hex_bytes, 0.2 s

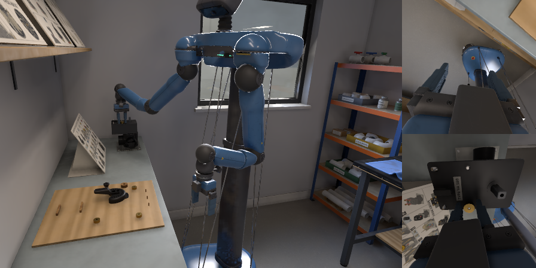R -531 481 1764, 0 100 0, 89 0 45, 34. L 31 587 917, 0 100 0, -61 0 79, 94. Base. Camera 1541, 1 30 95, 100 -4 0

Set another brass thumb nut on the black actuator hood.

80D80167285F8D1803A44800800800800800800000800800800
